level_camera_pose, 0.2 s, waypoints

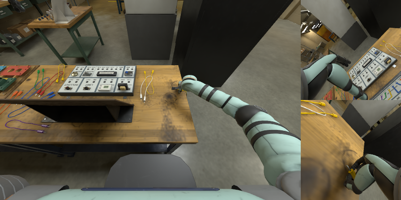R 213 571 494, 0 100 1, 13 -1 99, 0, tips 15 30 89, 16 45 91, 6 37 54. L -356 74 313, 0 100 0, 0 0 -100, 81, tips 13 10 103, 18 -89 104, 3 -90 105. Base. Head 0 49. Camera 568, 0 81 58, 100 0 0
R553643373500600501513499599000t500500500i500500500m500500500 L411519328500600500500500400081t500500500i500500500m500500500 B500500500 E500500

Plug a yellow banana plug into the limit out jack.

Rt501506498i501494497 E500499
